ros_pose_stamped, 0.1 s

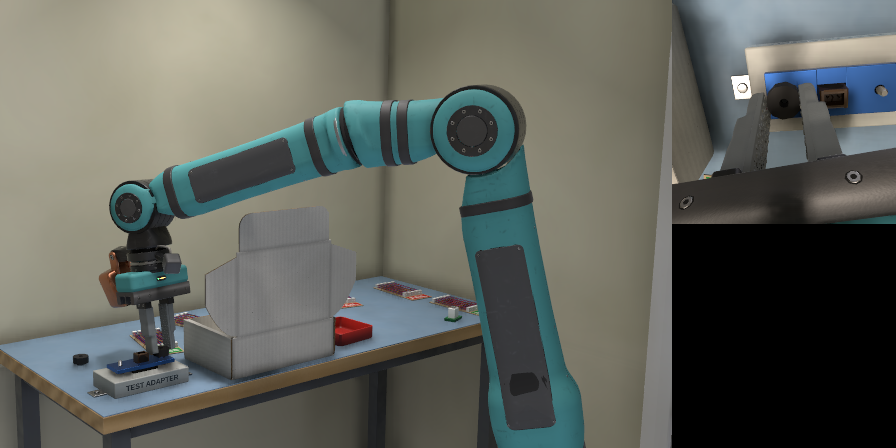R 680 -30 60, -15 8 -99, 47 88 0, 23. Camera 78 1272 498, 23 -96 -17, -97 -24 2
pose: {position: {x: 0.6800, y: -0.0301, z: 0.0598}, orientation: {x: -0.242, y: -0.967, z: -0.021, w: 0.083}}
gripper: {position: 0.0234}

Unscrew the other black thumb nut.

pose: {position: {x: 0.6792, y: -0.0294, z: 0.0596}, orientation: {x: 0.077, y: -0.993, z: 0.007, w: 0.086}}
gripper: {position: 0.0004}
